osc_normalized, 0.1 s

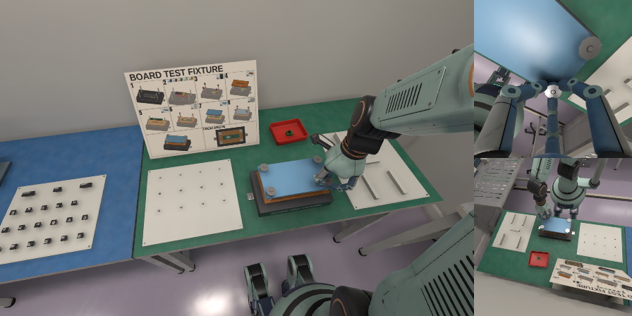R 276 -112 115, -1 1 -100, 8 -100 -1, 20, tips 0 -18 146, 16 9 146, -16 8 145. Base. Head -10 56. Camera 50 198 643, 55 -10 -83, -17 -98 0

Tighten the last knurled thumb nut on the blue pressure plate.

[0.000, -0.005, -0.001, -0.007, 0.004, -0.363, 0.93, 0.000, 0.000, 0.000, 0.000, 0.000, 0.000, 0.000, 0.000, 0.000, 0.000, 0.000, 0.000, 0.000, 0.000]
